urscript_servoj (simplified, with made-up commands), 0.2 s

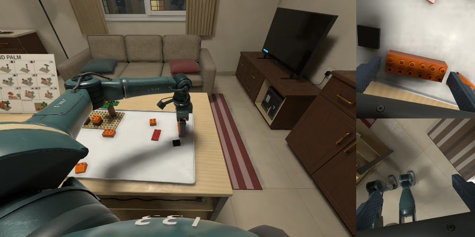R joints -21 134 30 112 -51 77 -143, 391 -279 273, 0 0 -100, 0 -100 0, 110. L joints 77 47 -86 84 -99 83 -17, 520 278 38, 1 0 -100, 81 59 0, 105. Torso joints 358. Base. Head 31 41. Camera 101 43 494, 65 39 -66, 51 -86 0
right: servoj([-0.3657, 2.3457, 0.5158, 1.9505, -0.8891, 1.3432, -2.4973])
right: rq_move(0)
left: servoj([1.3373, 0.8250, -1.4962, 1.4725, -1.7207, 1.4489, -0.2931])
left: rq_move(11)
set_torso([0.358])
set_base([0.000, 0.000, 0.0000])
set_head([0.5408, 0.7167])

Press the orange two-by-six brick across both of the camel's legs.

left: servoj([1.3178, 0.8193, -1.5019, 1.4610, -1.7316, 1.4264, -0.2968])
set_base([0.000, 0.000, 0.0002])
set_head([0.5390, 0.7166])
